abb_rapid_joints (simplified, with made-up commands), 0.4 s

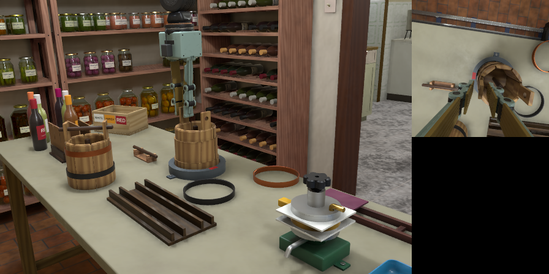R joints -11 54 69 0 58 116, 981 189 973, -1 0 -100, -97 26 1, 34. Torso joints 152. Base. Camera 173 1146 1243, 58 -77 -28, -80 -59 -4
MoveAbsJ [-11.1,53.8,68.9,0.3,57.6,116.1], v10, fine, tool0;
g_MoveTo 34.4;
Set_torso [152.5];
Set_base [0.0,0.0,0.0];

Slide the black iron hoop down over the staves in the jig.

MoveAbsJ [-12.1,49.6,69.9,0.3,60.5,115.4], v200, fine, tool0;
g_MoveTo 79.5;
Set_base [-0.1,0.1,0.0];
